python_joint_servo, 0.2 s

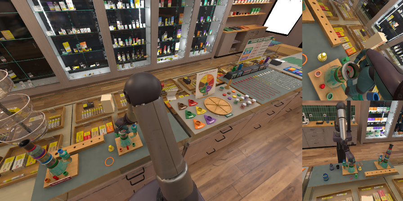R joints -9 36 -5 113 -85 -17 66, 534 100 164, -3 -1 -100, 87 50 -3, 32, tips 15 15 110, 16 79 110, 6 45 63, -10 43 56, -22 41 51. Torso joints 933. Base. Camera 19 120 866, 68 -31 -66, -41 -91 0
arm.servo_j([-0.159, 0.625, -0.091, 1.966, -1.485, -0.294, 1.148])
arm.gripper.move(0.032)
arm.move_thumb(0.015, 0.015, 0.110)
arm.move_index(0.016, 0.079, 0.110)
arm.move_middle(0.006, 0.045, 0.063)
arm.move_ring(-0.010, 0.043, 0.056)
arm.move_little(-0.022, 0.041, 0.051)
torso.move(0.933)
base.move(0.000, 0.000, 0.000)

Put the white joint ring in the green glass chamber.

arm.servo_j([-0.159, 0.630, -0.090, 1.965, -1.468, -0.293, 1.131])
arm.gripper.move(0.017)
arm.move_thumb(0.015, 0.019, 0.110)
arm.move_index(0.016, 0.074, 0.109)
arm.move_middle(0.006, 0.045, 0.064)
arm.move_ring(-0.010, 0.042, 0.057)
arm.move_little(-0.022, 0.042, 0.052)
